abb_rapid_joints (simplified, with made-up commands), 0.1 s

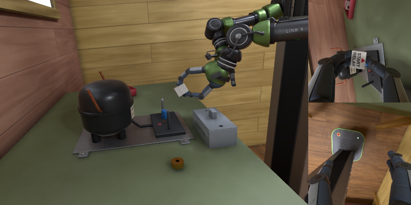R joints 2 -45 126 38 -94 72, 159 -156 910, 0 0 -100, 26 -97 0, 126, tips 0 -75 146, 12 74 147, -12 74 147. L joints -32 -31 117 -7 -62 9, 392 65 952, 84 -34 -43, -37 22 -90, 25, tips 0 19 144, 12 -23 147, -12 -23 147. Torso joints 772. Base. Camera 564 766 1154, -8 -94 -32, -99 11 -8
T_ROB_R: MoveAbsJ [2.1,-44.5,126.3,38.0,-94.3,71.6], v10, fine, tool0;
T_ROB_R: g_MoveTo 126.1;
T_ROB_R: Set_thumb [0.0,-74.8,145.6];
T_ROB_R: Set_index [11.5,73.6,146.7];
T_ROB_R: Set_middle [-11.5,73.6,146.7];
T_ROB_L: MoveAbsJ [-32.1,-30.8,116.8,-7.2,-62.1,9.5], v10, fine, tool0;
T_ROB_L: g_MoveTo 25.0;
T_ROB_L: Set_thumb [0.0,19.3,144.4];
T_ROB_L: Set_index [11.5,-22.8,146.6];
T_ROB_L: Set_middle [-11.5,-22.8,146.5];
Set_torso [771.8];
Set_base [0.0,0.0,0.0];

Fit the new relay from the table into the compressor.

T_ROB_L: MoveAbsJ [-22.7,-28.9,117.4,-11.7,-64.2,-24.8], v400, fine, tool0;
T_ROB_L: g_MoveTo 10.3;
T_ROB_L: Set_thumb [0.0,-10.7,128.4];
T_ROB_L: Set_index [11.5,5.0,134.7];
T_ROB_L: Set_middle [-11.5,5.2,134.5];
Set_base [0.1,-0.1,0.0];
